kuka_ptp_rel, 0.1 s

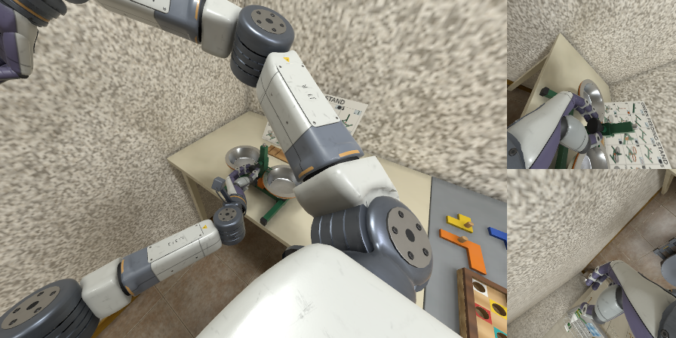R joints 118 24 -94 65 140 -59 118, 639 44 1373, 0 100 0, 39 0 -92, 32, tips 15 23 124, 24 71 125, 6 70 125, -10 40 66, -21 39 59. L joints 63 -12 -99 91 -12 -53 -170, 398 -369 1009, 2 -100 0, -93 -2 37, 25, tips 16 -26 124, 24 -65 126, 6 -66 125, -10 -41 58, -21 -40 52. Torso joints 709. Base. Head -47 44. Camera 106 -60 1424, 49 -53 -69, -74 -68 0

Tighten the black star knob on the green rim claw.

R: PTP_REL {A1 -0.02, A2 -0.08, A3 0.01, A4 -0.14, A5 0.01, A6 -0.05, A7 -0.04}
R: GRIP(32.6)
L: PTP_REL {A1 -0.87, A2 -0.16, A3 -1.88, A4 -2.45, A5 -10.56, A6 -0.12, A7 -0.76}
L: GRIP(10.1)
L: SET_ring({ring_x -0.5, ring_y -0.8, ring_z -1.0})
